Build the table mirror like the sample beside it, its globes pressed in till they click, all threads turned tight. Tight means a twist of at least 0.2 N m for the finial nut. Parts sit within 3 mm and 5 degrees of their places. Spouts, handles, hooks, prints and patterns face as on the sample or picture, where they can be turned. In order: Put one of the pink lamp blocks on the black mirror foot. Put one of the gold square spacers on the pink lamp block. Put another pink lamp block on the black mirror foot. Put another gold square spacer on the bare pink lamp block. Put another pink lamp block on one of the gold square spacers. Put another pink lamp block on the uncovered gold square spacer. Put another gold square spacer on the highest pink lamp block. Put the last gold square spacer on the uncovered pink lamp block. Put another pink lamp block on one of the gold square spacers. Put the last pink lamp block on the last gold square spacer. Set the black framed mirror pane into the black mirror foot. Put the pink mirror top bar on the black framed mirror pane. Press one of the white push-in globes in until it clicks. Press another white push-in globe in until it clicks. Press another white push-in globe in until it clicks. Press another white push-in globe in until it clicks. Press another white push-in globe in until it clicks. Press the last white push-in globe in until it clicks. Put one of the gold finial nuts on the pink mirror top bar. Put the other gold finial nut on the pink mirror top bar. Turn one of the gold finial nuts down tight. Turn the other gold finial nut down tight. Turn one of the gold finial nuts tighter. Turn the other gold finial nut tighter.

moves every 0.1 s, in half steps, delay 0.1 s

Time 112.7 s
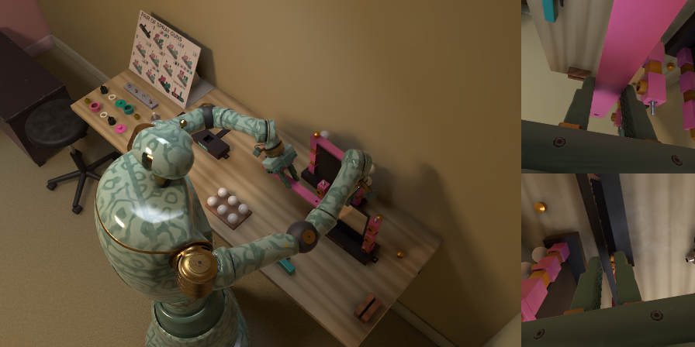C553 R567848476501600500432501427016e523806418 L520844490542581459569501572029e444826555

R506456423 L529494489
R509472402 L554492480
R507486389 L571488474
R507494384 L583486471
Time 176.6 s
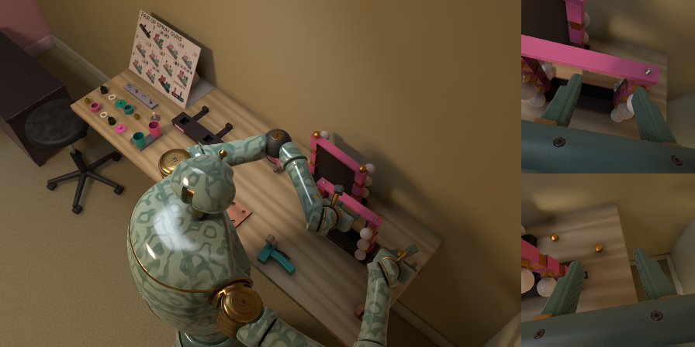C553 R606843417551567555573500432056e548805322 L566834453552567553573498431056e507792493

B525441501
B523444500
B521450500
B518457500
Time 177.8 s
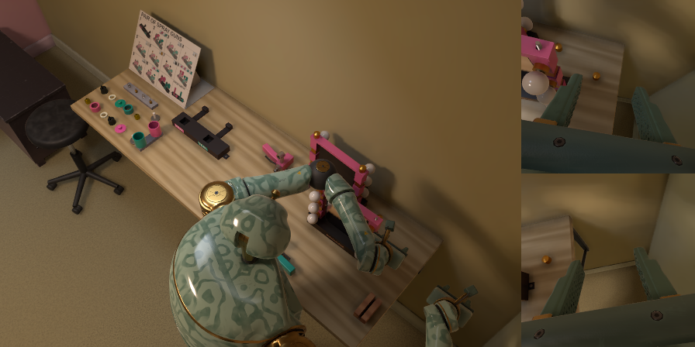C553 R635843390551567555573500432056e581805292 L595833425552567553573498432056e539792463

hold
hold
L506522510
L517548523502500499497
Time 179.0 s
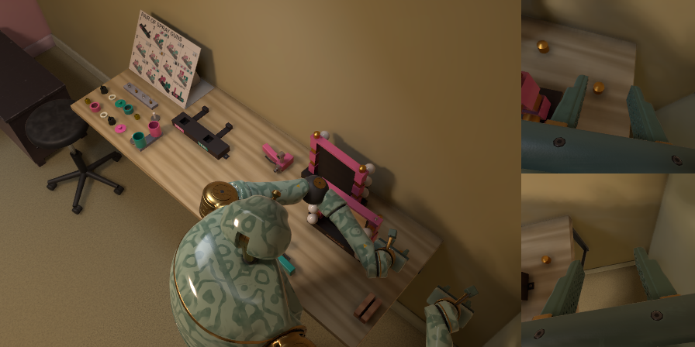C553 R635843390551567555573500432056e581805292 L608871441555562556573498431044e535816465

L532600539502502496500
L530596536502502496500
L524582530502502496500
L517564520502502496500
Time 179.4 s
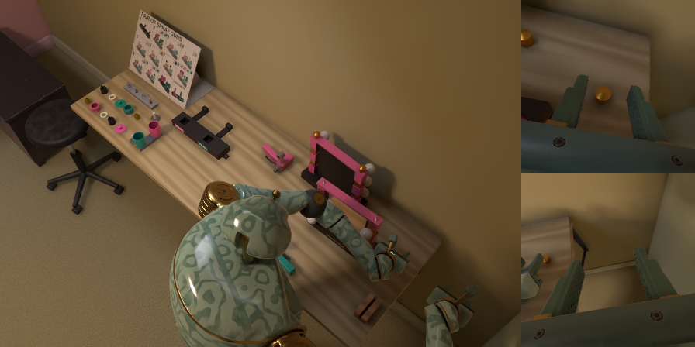C553 R635843390551567555573500432056e581805292 L615892449556559558572498431044e533825458

L511534510
L504510502
hold
hold
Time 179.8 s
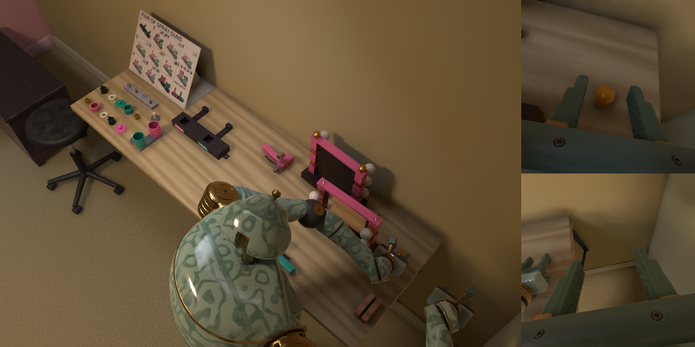C553 R635843390551567555573500432056e581805292 L617899451557558558572498431044e532830452

L503508501
L505520504
L506526506
L507526507
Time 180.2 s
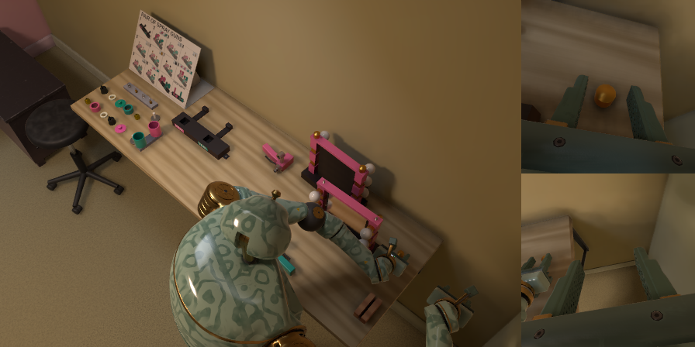C553 R635843390551567555573500432056e581805292 L618901452557558558572498431044e532831450

L506526506499500498500
L505520504
L501512502
hold
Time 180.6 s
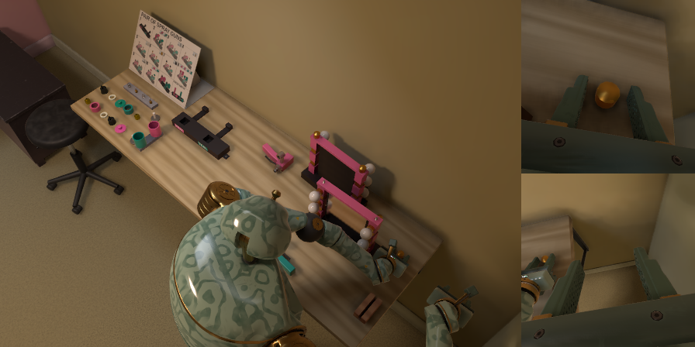C553 R635843390551567555573500432056e581805292 L619907453558558558572497431044e531834442

hold
L500498500500500500460
L500498500500500500460
L500498500500500500461
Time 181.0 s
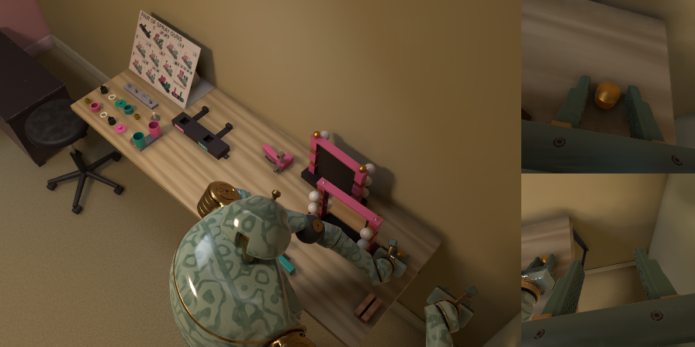C553 R635843390551567555573500432056e581805292 L619907453558558558572497431025e530834441

hold
L498496501
L499484498
L502466496
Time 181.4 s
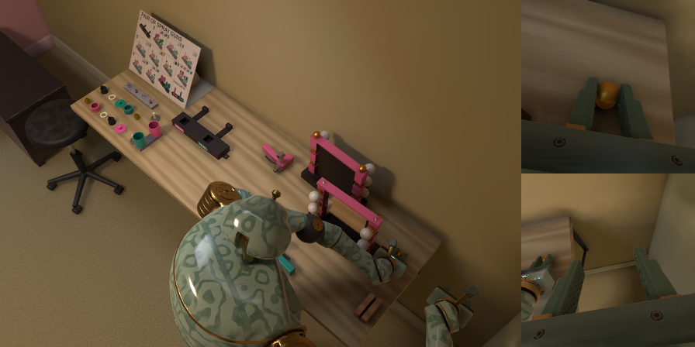C553 R635843390551567555573500432056e581805292 L619906453558558558572497431024e530834442

L506442491e519462545
L509424485e521452544
L511410479e520448539
L509402480e517448534
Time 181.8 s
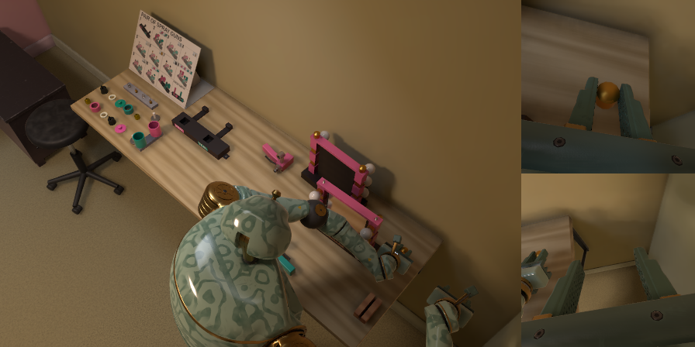C553 R636843390551567555573500432056e581805292 L621894451558558558572497430024e534827450

L505396485
L499394491
L492394498
L484394505
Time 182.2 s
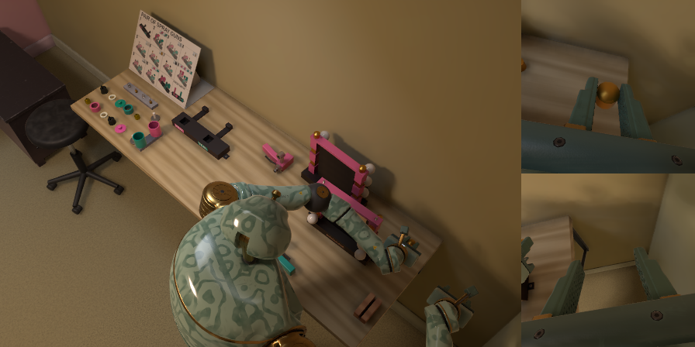C553 R635843390551567555573500432056e581805292 L621872448558558557572497430024e536817459

L477396512
L471398518e493446552
L464402525e488446552
L460406530e480448555
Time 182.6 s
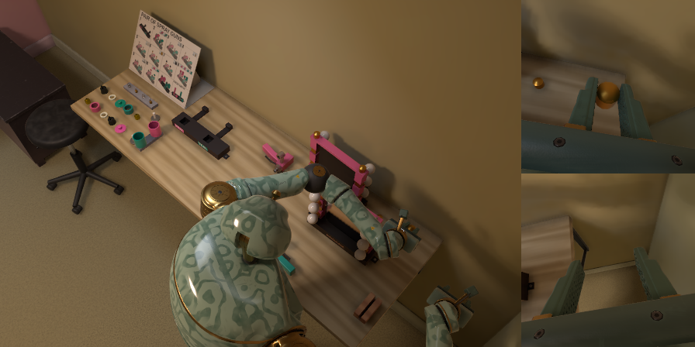C553 R635843390551567555573500432056e581805292 L616851451558557557571497430024e535806470

L452414537
L445424544
L441450549
L444476547
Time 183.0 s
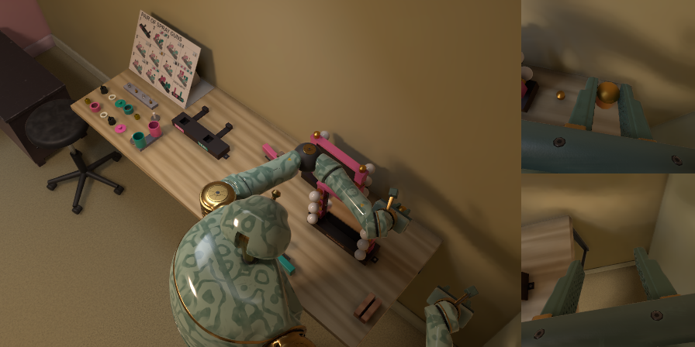C553 R635843390551567555573500432056e581805292 L606834459559557557571497430024e529796482

L455502538
L468518527
L481518514
hold
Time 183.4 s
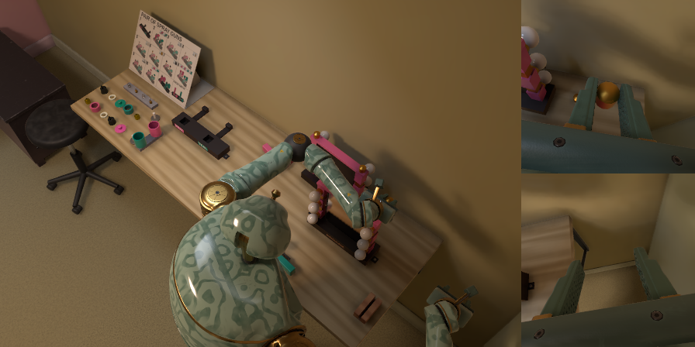C553 R635843390551567555573500432056e581805292 L597835466558557558572497430024e522795492

hold
hold
B500500502
B500498510
B500496522
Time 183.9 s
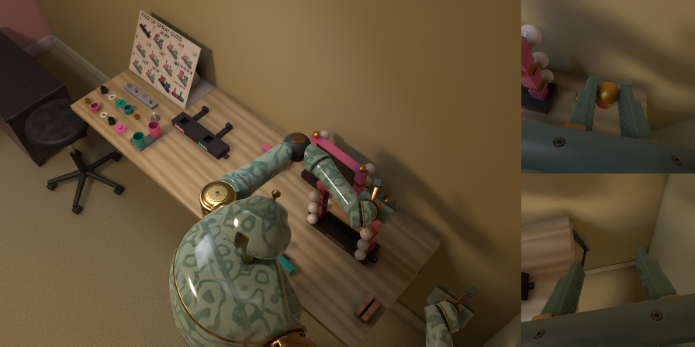C553 R635843390551567555573500432056e581805292 L597835466558557558572498431024e522796492

B501493534
B501491544
B501490554
B501489563
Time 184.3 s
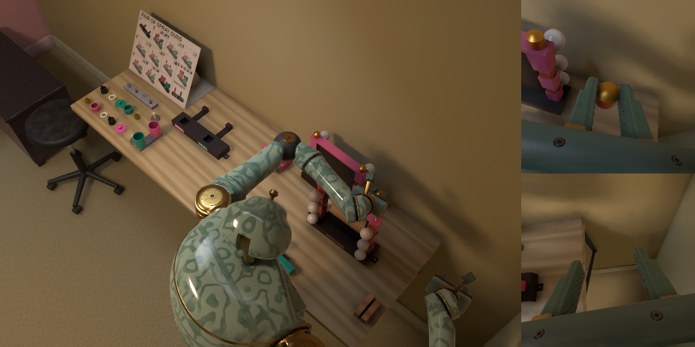C553 R635843402545567559579500439056e590805299 L590835474552557563578497437024e513796494

L498498501 B502487570
B502485574
B502485579
B502485581
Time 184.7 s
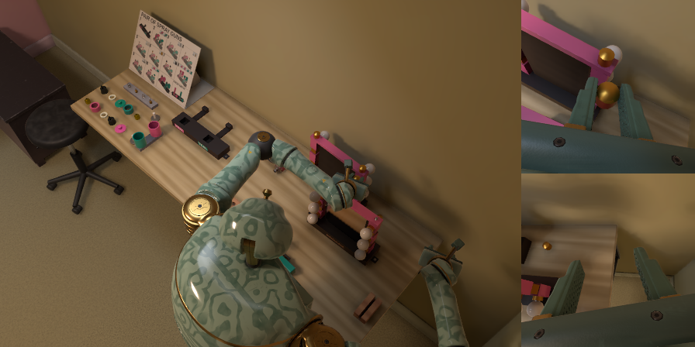C553 R630843428533567567590500456056e606805319 L572835490539557572589497454024e492796494

B502485581
B502485579
B502485577
B502486572
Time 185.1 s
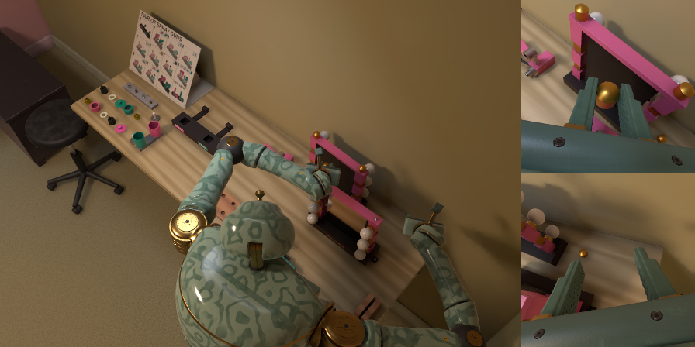C553 R618843458516567573598500478056e620805346 L546835504521557579597497476024e468796489

B502488565
B501490556
B501491547
B501493537
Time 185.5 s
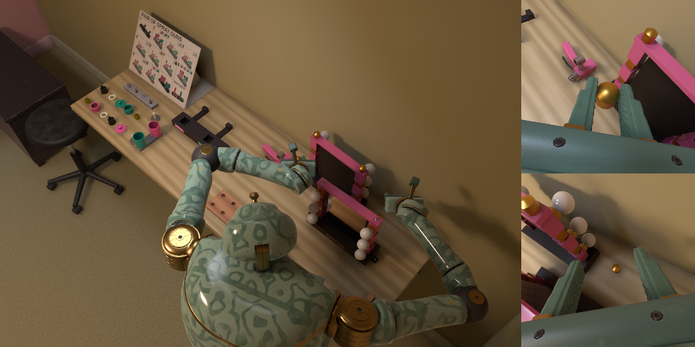C553 R603843479502567575600500497056e627805370 L524835511506557582600497495024e450796481

B500495526
B500497514
hold
hold
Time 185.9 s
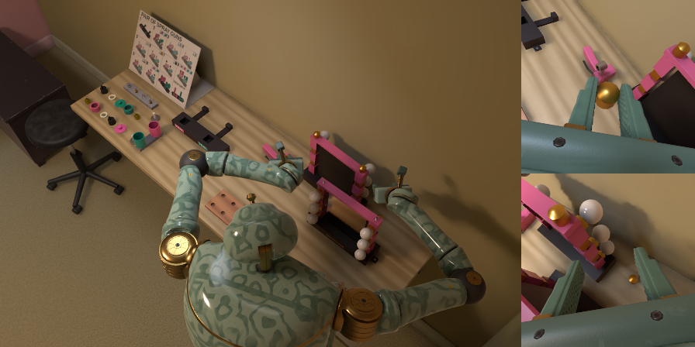C553 R596843487496567574600500505056e628805380 L514835513499557582600497503024e443796477

hold
hold
hold
R502504499496508499500 L517500490
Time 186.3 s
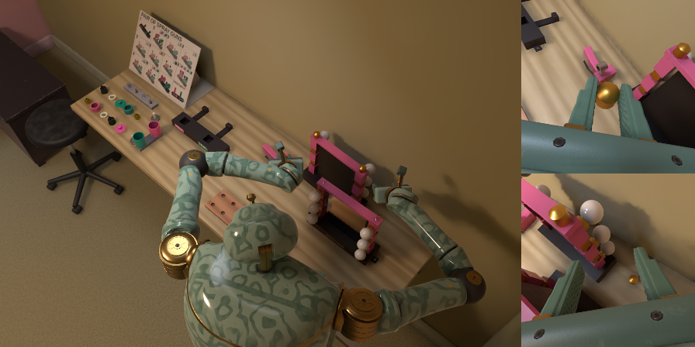C553 R596843487496567574600500505056e628805380 L514835513499557582600497503024e443796477

R505512497492516500500 L538502480
R509518498487526501500 L559504469
R511522497483530502500 L571504462
R509524496481534502500 L578504457500502500500
